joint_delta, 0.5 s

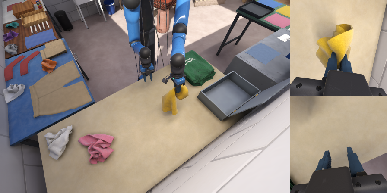R joints 14 -18 137 -1 -107 4, 335 -285 988, 20 -7 -98, -33 -94 0, 41. L joints -44 55 49 -8 -95 118, 587 -221 1084, 20 1 -98, 95 -24 20, 12. Torso joints 777. Base. Camera 894 -619 1792, -46 24 -85, 54 84 -6

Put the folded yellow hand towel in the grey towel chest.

L455490423511572583494 B500500500
